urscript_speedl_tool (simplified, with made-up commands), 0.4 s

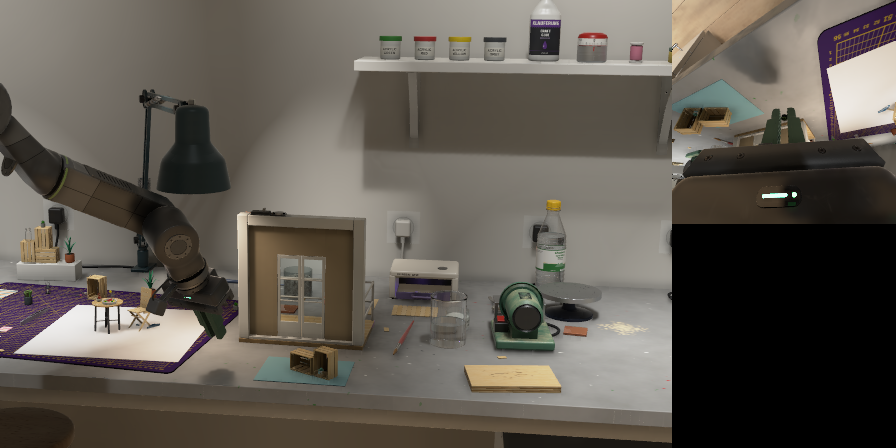R -209 554 1675, 25 86 45, -87 0 50, 9. Base. Camera 624, 0 21 98, 100 -1 0

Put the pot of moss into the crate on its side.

speedl(in_tool([0.045, -0.215, 0.031, 0.12, -0.07, 0.18]), a=5)
rq_move(235)
set_base([0.000, 0.000, 0.000])
